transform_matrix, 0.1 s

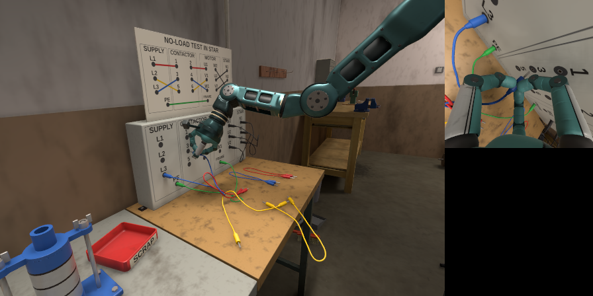R 694 127 160, 64 -1 -77, 37 -87 32, 6, tips 0 -14 137, 5 3 133, -12 7 137. Base. Camera 194 667 381, 55 -79 -27, -82 -57 -4
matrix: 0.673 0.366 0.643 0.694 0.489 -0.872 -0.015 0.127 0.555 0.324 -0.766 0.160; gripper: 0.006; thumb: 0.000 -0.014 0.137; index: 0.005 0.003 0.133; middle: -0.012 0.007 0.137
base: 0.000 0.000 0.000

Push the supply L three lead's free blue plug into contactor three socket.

matrix: 0.685 0.373 0.626 0.696 0.487 -0.873 -0.011 0.127 0.542 0.313 -0.780 0.160; gripper: 0.000; thumb: 0.000 -0.009 0.134; index: 0.006 0.004 0.134; middle: -0.006 0.003 0.132
